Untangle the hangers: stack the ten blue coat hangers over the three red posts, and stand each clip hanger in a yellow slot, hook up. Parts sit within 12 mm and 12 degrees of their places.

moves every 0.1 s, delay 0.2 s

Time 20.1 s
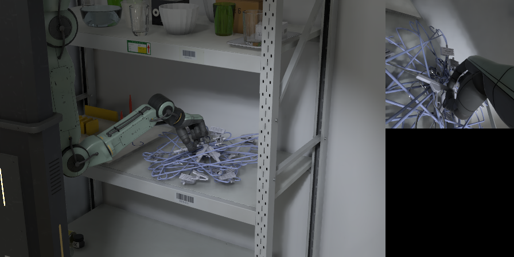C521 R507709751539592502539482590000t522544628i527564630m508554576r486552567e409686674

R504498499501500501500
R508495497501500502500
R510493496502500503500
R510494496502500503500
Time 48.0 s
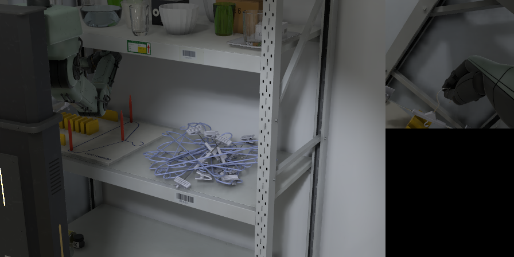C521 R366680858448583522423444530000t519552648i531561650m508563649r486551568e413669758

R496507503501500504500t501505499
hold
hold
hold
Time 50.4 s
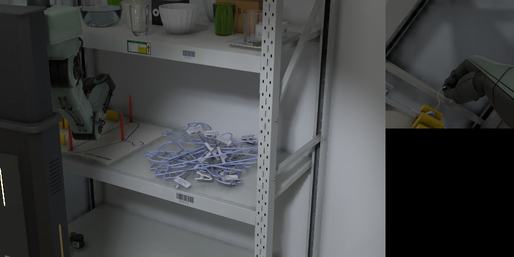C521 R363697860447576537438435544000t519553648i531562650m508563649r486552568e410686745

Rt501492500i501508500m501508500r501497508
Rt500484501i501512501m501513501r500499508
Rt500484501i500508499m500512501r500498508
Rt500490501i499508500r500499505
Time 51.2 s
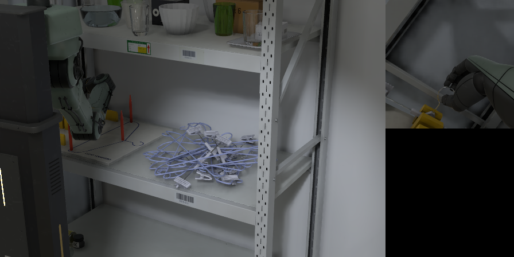C521 R363697860447576537438435544022t520536649i530577650m508577650r487549579e410686745

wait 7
R501499500
R502497499
R505492496
R509487494
R510483493
R508482494
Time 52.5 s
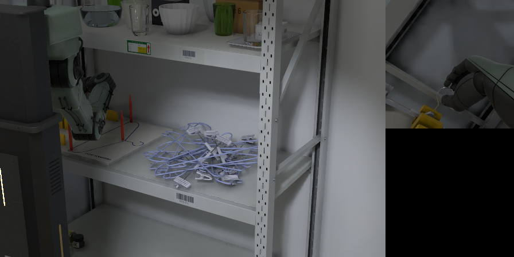C521 R364694859447576537438435544022t520536649i530577650m508577650r487549579e411687744

R504487497
R501493499
hold
hold
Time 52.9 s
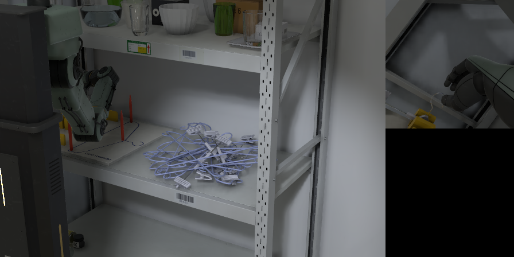C521 R367688857447576538438435544022t520536649i530577650m508577650r487549579e412687744

hold
R506500498500501499500t500497500i500503500m500503500
R514500495499501498500t500494500i500506500m500506500
R529501489499501496500t500491500i500509500m500509500
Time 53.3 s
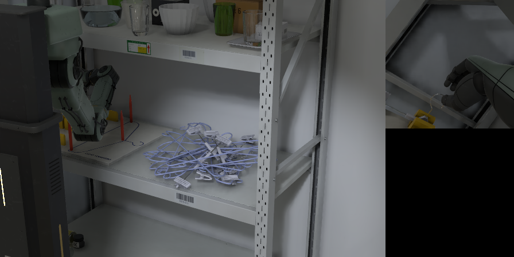C521 R368688857448577538437436544023t520535649i530578650m508577650r487549579e412687744

R543503484498502495500t500489500i500510500m500510500
R551503482498503494500t500489500i500511500m500511500
R553502481498503493500t500489500i500511500m500511500
R553503481497503493500t500489500i500511500m500511500
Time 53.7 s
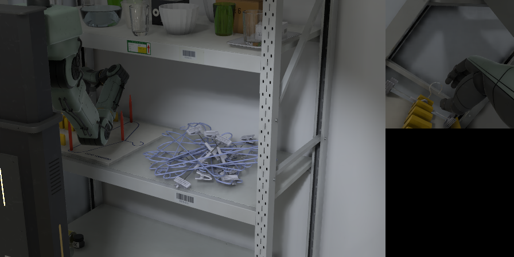C521 R386689851455581538435441548048t519523649i530590650m508590650r487549579e419690740

R553503481497503493500t500489500i500510500m500511500
R554503481497503493500t500489500i500510500m500510500
R554503480497503493500t500489500i500510500m500510500
R554503480498503493500t500489500i500511500m500510500
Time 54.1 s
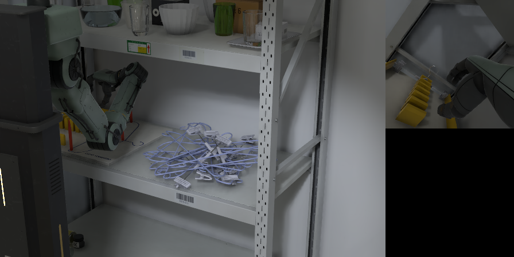C521 R410690842465586537432450553076t519509649i530604650m508604650r487549579e428692735

R554504481498503493500t500491500i500509500m500509500
R554504481497503493500
R553503481497504493500
R552501480498505492500
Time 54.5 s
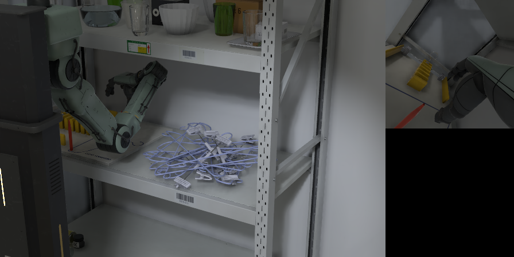C521 R434692833476590536430458558100t519497649i530616650m508616650r487549580e437692731

R552500478498506492500
R551498476499508492500
R550498476499510493500
R547498476499510493500
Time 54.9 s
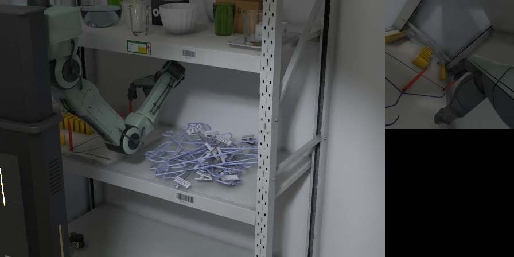C521 R458692823490593536432467565101t519496649i530616650m508616650r487549579e445692726

R546497477500510493500
R547497477500510492500
R548497476500510492500
R549497476500510492500
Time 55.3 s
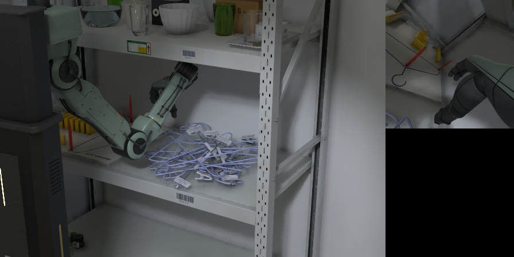C521 R480691812506593536440474576101t519496649i530616650m508616650r487549580e451693720

R550498476499511492500
R550497476499511492500
R548498474499510493500
R544501469498510493500
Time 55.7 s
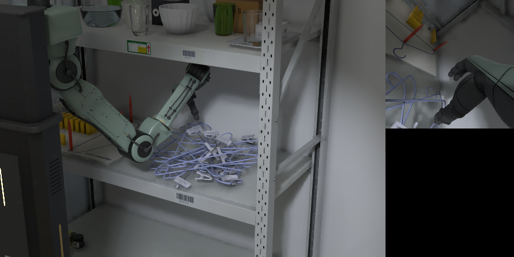C521 R503690801522592534450481585101t519496649i530616650m508616650r487549580e457692714

R540505464496510494500
R536508460494509494500
R534509458493509495500
R533509457493509495500
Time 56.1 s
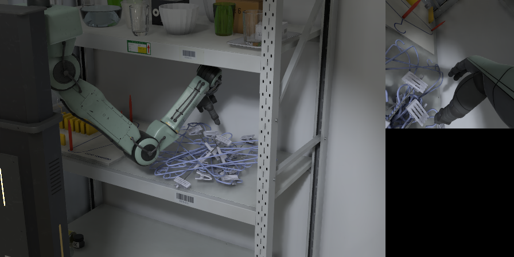C521 R522692785535591524462490592101t519496649i530616650m508616650r487549579e461693707

R533510457493509495500
R532510458493509496500
R529509461493508496500
R521506473495505497500
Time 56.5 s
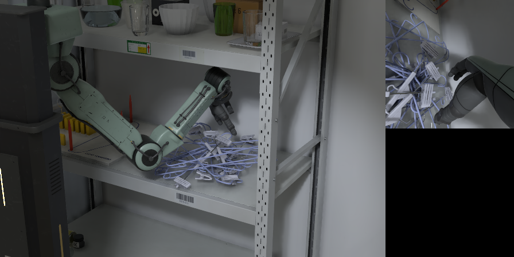C521 R537696765543590510475501597101t519496649i530616650m508616650r487549580e464694700

R511503486497503498500
R504501495
hold
hold
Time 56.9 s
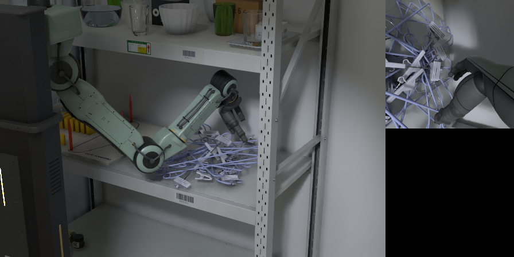C521 R544698757546589503480507598101t519496649i530616650m508616650r487549580e465694698

R503507501
R506514502
R508520503
R510522503
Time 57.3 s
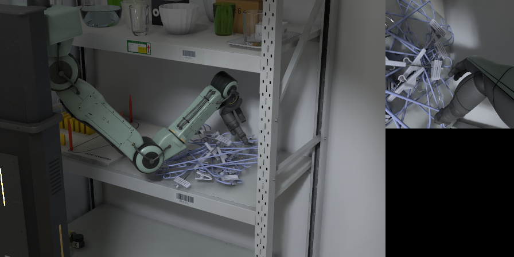C521 R545701757546589503480507598101t519496649i530616650m508616650r487549580e464694698

R508518501
R505511500
hold
hold
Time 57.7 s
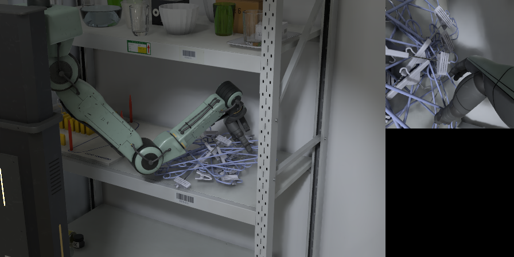C521 R548709758546589503480507598101t519496649i530616650m508616650r487549580e464695697

R500500500
hold
Ri500499500m500498500
Rt500504500i500496500m500495500
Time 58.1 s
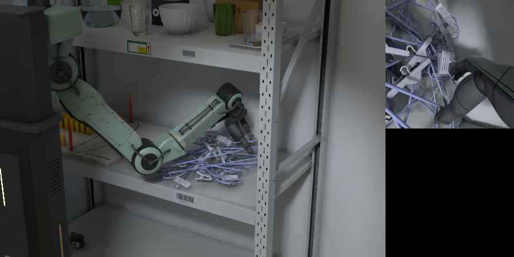C521 R549709758546589503480507598101t519496649i530616650m508616650r487549580e464695697

Rm500495500
Ri500496500m500495500
Rt500503500i500496500m500495500
Rt500503500m500495500
Rt500503500i500496500m500495500
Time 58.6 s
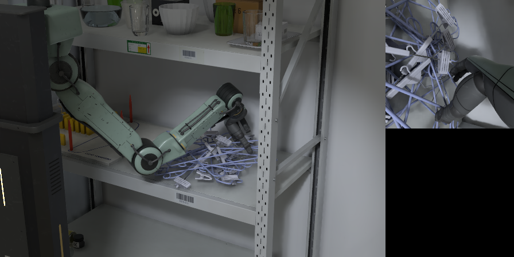C521 R549709758546589503480507598091t519500649i530611650m508610650r487549580e464695697

Rt500503500i500496500m500495500
Rt500498500m501500500
Ri500496500m500501500
hold
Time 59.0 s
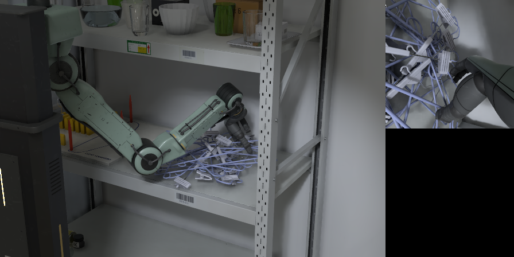C521 R549709758546589503480507598084t520502649i530606650m508606650r487549580e464695697

Ri500501500m500499500
Rt500510501i500498500m500495500r500500499
Rt501520501i500492500m500490499r500500496
Rt501525500i499488500m500488499
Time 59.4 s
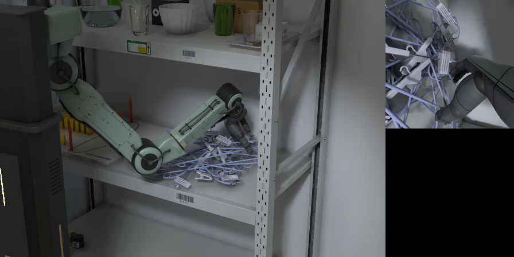C521 R549709758546589503480507598084t519502649i530605650m508605650r487549579e464695697

Rr500500496
Rt501523499i499489500m500487498r500500497
Rr500500497
Rr500501497
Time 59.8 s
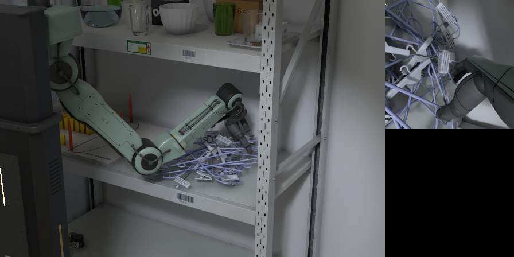C521 R549709758546589503480507598080t519505649i530603650m508604650r487549574e464695697

Rr500501497
hold
Rt502523499r500501497
hold
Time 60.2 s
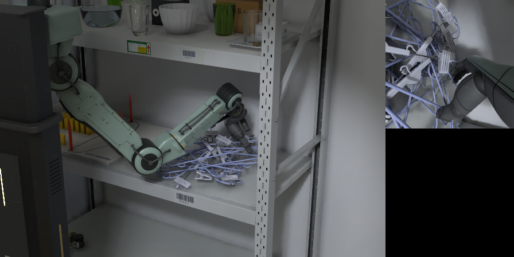C521 R549709758546589503480507598079t519505649i530603650m508604650r487550570e464695697

hold
Rr500501499
hold
R500499500500501500500
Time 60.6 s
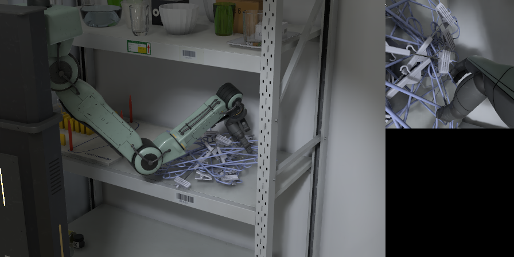C521 R549709758546589503480507598079t519505649i530603650m508604650r487551568e464695697

R498499499500503499500
R496498498500505498500
R500497500499503498500
R505496504498500498500
R503498509496496500500
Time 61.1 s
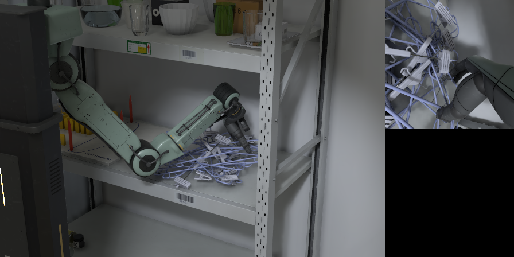C521 R548708757548588501484508598079t519505649i531602650m509604650r487551568e462696697

R497500511496494501500
R494501509497495502500
R494502506497497502500
hold
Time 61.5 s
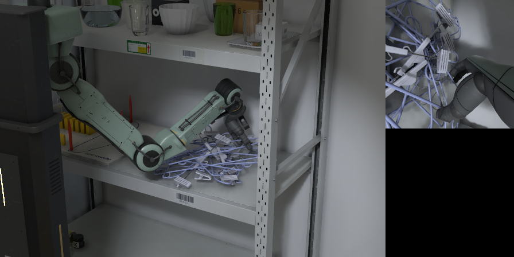C521 R548708761547588500477513596079t520505649i530603650m508603650r487551568e465693700

R499500501500499500500
hold
hold
hold
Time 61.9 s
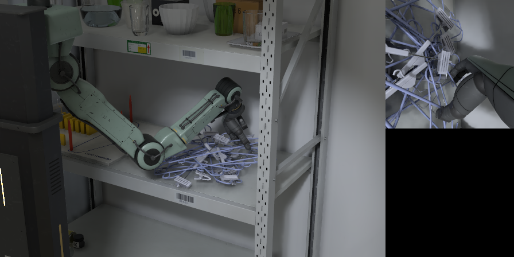C521 R547708762547588499475514596079t520505649i530603650m508603650r487551568e465692701

R495499501499505501500
R491499502499510502500
R486499503498515502500
R484499503497518502500
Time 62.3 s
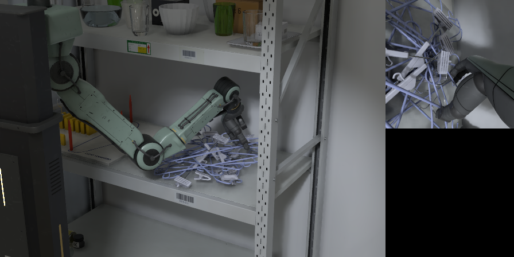C521 R545708762545589495482514597079t520505649i530603650m508603649r487551568e463693702

R486499503498516502500
R490499502499511502500
R495500500499506501500
hold
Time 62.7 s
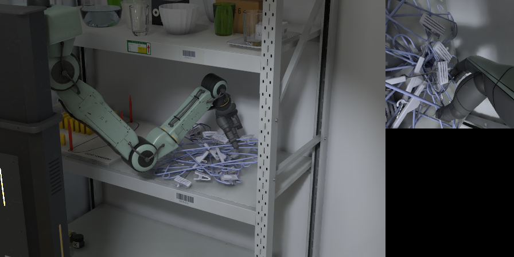C521 R539708762540590483504517598079t520504649i530603650m508603649r487551568e458696704

hold
R495500502499505501500
R491500503498511502500
R488498507497513503500
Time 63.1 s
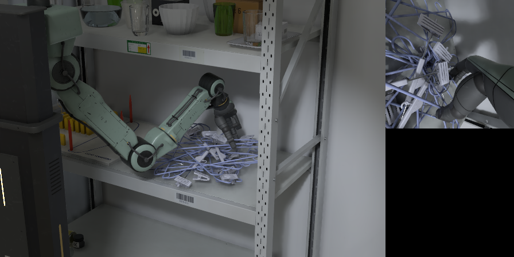C521 R538708762538590480509518598079t520504649i530603650m508603649r487551568e457696705

R489495512496512504500
R493493514496507504500
R498493512497502503500
R500495507498500502500
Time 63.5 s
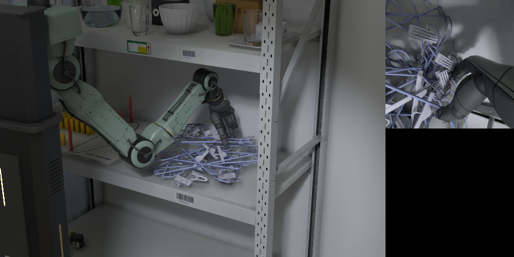C521 R533706766530590469523524594079t520504649i530603650m508603649r487551568e457693711

R500497502
Rt500524499m499490499
hold
hold
R500497504500499501500
